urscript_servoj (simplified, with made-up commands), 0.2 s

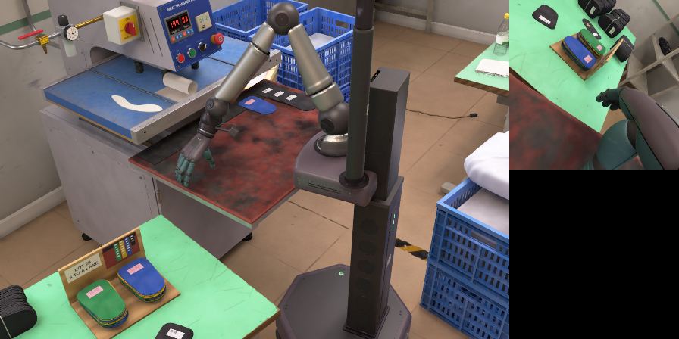R joints 10 34 35 113 38 18 -96, 451 237 196, 6 -1 -100, 24 97 0, 96, tips 15 -18 120, 21 112 121, 4 111 123, -13 112 118, -28 108 100. Torso joints 722. Base. Camera -477 1481 1296, 41 -71 -58, -88 -47 -5
servoj([0.1659, 0.5973, 0.6048, 1.9757, 0.6658, 0.3199, -1.6673])
rq_move(0)
set_thumb([0.015, -0.018, 0.120])
set_index([0.021, 0.112, 0.121])
set_middle([0.004, 0.111, 0.123])
set_ring([-0.013, 0.112, 0.118])
set_little([-0.028, 0.108, 0.100])
set_torso([0.722])
set_base([0.000, 0.000, 0.0000])

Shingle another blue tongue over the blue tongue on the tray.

servoj([-0.0931, 0.6213, 0.5174, 1.8954, 0.6567, 0.2595, -1.4832])
set_thumb([0.016, -0.018, 0.120])
set_middle([0.004, 0.112, 0.123])
set_ring([-0.012, 0.112, 0.118])
set_little([-0.028, 0.110, 0.098])
